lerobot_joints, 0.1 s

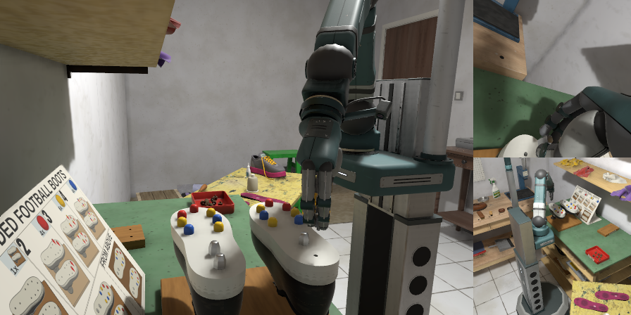R joints -52 25 103 15 0, 417 474 241, 0 0 -100, 62 78 0, 8, tips 15 36 124, 24 59 125, 6 57 125. Torso joints 713. Base. Camera 638 882 409, -24 -95 -19, -97 24 1
{"j1.pos": -51.5, "j2.pos": 24.9, "j3.pos": 103.3, "j4.pos": 14.6, "j5.pos": 0.3, "grip.pos": 8, "thumb_x.pos": 14.9, "thumb_y.pos": 35.7, "thumb_z.pos": 123.9, "index_x.pos": 23.9, "index_y.pos": 59.4, "index_z.pos": 125.0, "middle_x.pos": 6.4, "middle_y.pos": 57.1, "middle_z.pos": 124.9, "t1.pos": 713.4, "forward.pos": 0.0, "left.pos": 0.0, "turn_left.pos": 0.0}

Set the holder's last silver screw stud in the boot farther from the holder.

{"j1.pos": -51.5, "j2.pos": 26.7, "j3.pos": 104.5, "j4.pos": 11.7, "j5.pos": 0.2, "grip.pos": 0, "thumb_x.pos": 15.9, "thumb_y.pos": 45.2, "thumb_z.pos": 120.7, "index_x.pos": 22.8, "index_y.pos": 54.5, "index_z.pos": 123.5, "middle_x.pos": 5.9, "middle_y.pos": 53.6, "middle_z.pos": 123.2, "t1.pos": 713.3, "forward.pos": 0.1, "left.pos": 0.0, "turn_left.pos": 0.0}
